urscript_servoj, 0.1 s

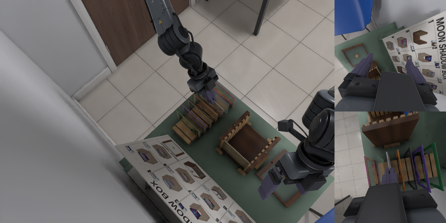R joints 45 29 -90 95 -41 -22 44, 340 17 103, 0 48 -87, 100 0 0, 3. L joints 4 12 4 125 25 -104 32, 476 362 351, 44 12 -89, 78 -55 31, 94. Torso joints 658. Base. Camera 668 272 1039, -18 -33 -93, -73 68 -10
servoj([0.7837, 0.5098, -1.5765, 1.6657, -0.7191, -0.3831, 0.7676]) # right
rq_move(248) # right
servoj([0.0643, 0.2131, 0.0729, 2.1787, 0.4439, -1.8156, 0.5646]) # left
rq_move(0) # left
set_torso([0.658])
set_base([0.000, 0.000, 0.0000])

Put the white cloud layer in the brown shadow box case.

rq_move(255) # right
set_base([0.000, 0.000, 0.0002])
